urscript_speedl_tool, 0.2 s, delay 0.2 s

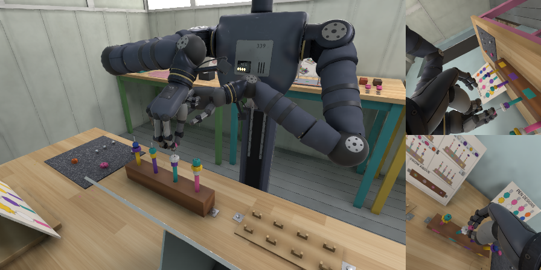R -76 251 452, 0 100 0, -56 0 -83, 8, tips 15 35 124, 23 58 125, 6 58 125, -10 43 56, -22 42 51. L -51 239 561, -54 26 -80, 83 0 -56, 28, tips 15 -25 124, 24 -69 126, 6 -68 125, -10 -40 66, -21 -39 60. Base. Camera 407, -1 46 89, 100 3 0

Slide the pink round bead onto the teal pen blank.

speedl(in_tool([-0.002, 0.003, 0.021, 0.00, 0.00, 0.00]), a=5) # right
rq_move(255) # right
set_thumb([0.000, 0.000, 0.000]) # right
set_index([0.000, 0.000, 0.000]) # right
set_middle([0.000, 0.000, 0.000]) # right
set_ring([0.000, 0.000, 0.000]) # right
set_little([0.000, 0.000, 0.000]) # right
speedl(in_tool([0.000, 0.000, 0.000, 0.00, 0.00, 0.00]), a=5) # left
rq_move(180) # left
set_thumb([0.000, 0.000, 0.000]) # left
set_index([0.000, 0.000, 0.000]) # left
set_middle([0.000, 0.000, 0.000]) # left
set_ring([0.000, 0.000, 0.000]) # left
set_little([0.000, 0.000, 0.000]) # left
set_base([0.000, 0.000, 0.00])
